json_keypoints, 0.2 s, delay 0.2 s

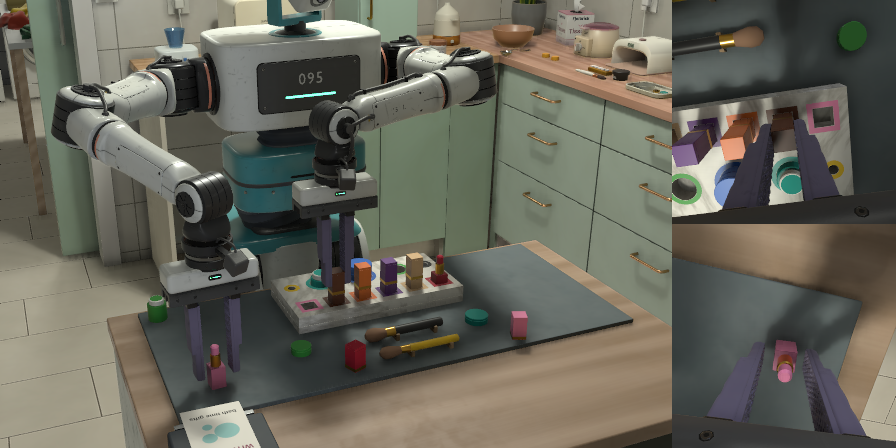R 568 -310 40, 0 0 -100, 6 -100 0, 41. L 444 -72 84, 1 0 -100, -1 -100 0, 21. Base. Camera 1631 -549 698, -86 35 -38, 38 93 -1
{"right": {"points": [567.9, -309.7, 160.4, 566.3, -279.3, 40.4, 570.2, -340.1, 40.4]}, "left": {"points": [442.8, -72.0, 203.5, 444.1, -92.9, 83.6, 444.4, -51.6, 83.5]}, "base": [0.0, 0.0, 0.000]}

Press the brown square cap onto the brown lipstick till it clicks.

{"right": {"points": [568.3, -309.8, 160.2, 566.5, -279.3, 40.3, 570.4, -340.1, 40.2]}, "left": {"points": [443.3, -71.9, 211.6, 444.1, -86.4, 91.7, 444.4, -58.1, 91.6]}, "base": [-0.1, 0.0, 0.000]}
